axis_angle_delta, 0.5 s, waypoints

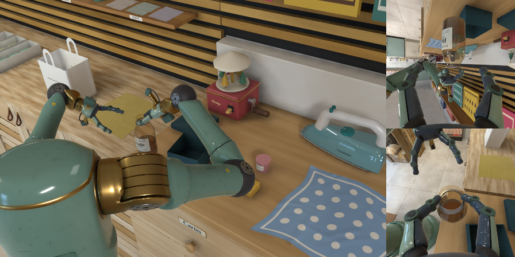R 444 -147 210, 43 70 -57, 85 -52 0, 26, tips 0 -18 96, 0 19 96. L 465 -65 200, -29 -84 -46, 94 -34 4, 81, tips 0 46 97, 0 -45 97. Camera -536 -250 877, 80 -3 -59, -10 -99 -8

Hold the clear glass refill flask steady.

right position: -0.3 0.7 0.0; rotation: -0.22 0.00 0.97 0.3; gripper: 1.2; thumb: 0.0 2.9 -1.7; index: 0.0 -4.1 -3.1
left position: -0.3 -1.6 -1.0; rotation: 0.52 0.79 0.31 2.0; gripper: 7.9; thumb: 0.0 -0.1 0.0; index: 0.0 0.0 0.0
